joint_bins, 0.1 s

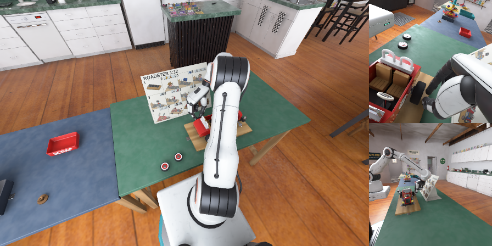R joints 30 43 82 -10 108 -155, 509 -181 54, -31 1 -95, 3 100 0, 0, tips 22 53 175, 24 81 176, 8 62 103, -14 57 92, -30 56 83. Torso joints 524. Base. Camera 11 126 733, 56 -24 -79, -39 -92 0

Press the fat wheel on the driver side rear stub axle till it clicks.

128 126 131 128 127 128 3 128 120 130 128 135 130 128 128 131 128 128 130 128 128 130 128 128 128 128
